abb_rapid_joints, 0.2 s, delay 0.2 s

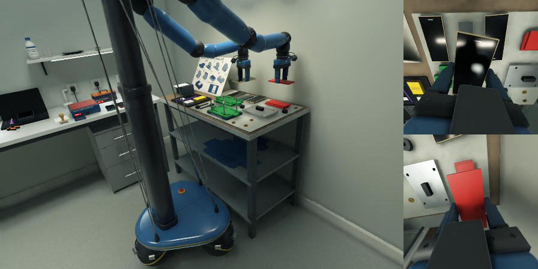R joints -5 51 39 0 -89 -85, 700 -163 954, 0 0 -100, 100 0 0, 57. L joints -11 41 55 0 -95 0, 655 99 939, 0 0 -100, -20 -98 0, 69. Torso joints 756. Base. Camera -430 -992 1296, 49 76 -44, 81 -58 -10
T_ROB_R: MoveAbsJ [-4.8,50.7,38.6,0.0,-89.3,-85.3], vmax, fine, tool0;
T_ROB_R: g_MoveTo 56.9;
T_ROB_L: MoveAbsJ [-11.5,40.8,54.7,0.2,-95.2,0.2], vmax, fine, tool0;
T_ROB_L: g_MoveTo 69.3;
Set_torso [755.9];
Set_base [0.0,0.0,0.0];

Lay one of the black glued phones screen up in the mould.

T_ROB_R: MoveAbsJ [-5.5,47.1,45.7,-0.1,-92.8,-84.6], vmax, fine, tool0;
T_ROB_R: g_MoveTo 45.2;
T_ROB_L: MoveAbsJ [-17.3,25.1,82.0,0.1,-107.1,-22.5], vmax, fine, tool0;
T_ROB_L: g_MoveTo 57.2;
